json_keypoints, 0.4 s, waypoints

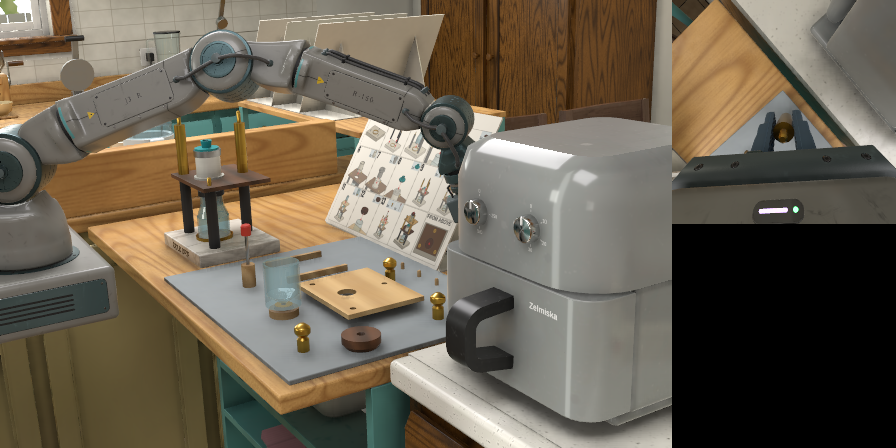R 677 -462 990, 28 -21 -94, -59 -80 0, 21. Base. Camera -153 -1482 1422, 46 85 -27, 87 -48 -5
{"arm": {"points": [643.9, -436.5, 1102.4, 689.7, -445.2, 989.9, 665.3, -478.3, 990.1]}, "base": [0.0, 0.0, 0.000]}

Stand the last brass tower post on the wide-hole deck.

{"arm": {"points": [629.2, -409.0, 1153.9, 668.4, -423.8, 1041.0, 657.2, -440.5, 1041.1]}, "base": [0.0, 0.1, 0.000]}
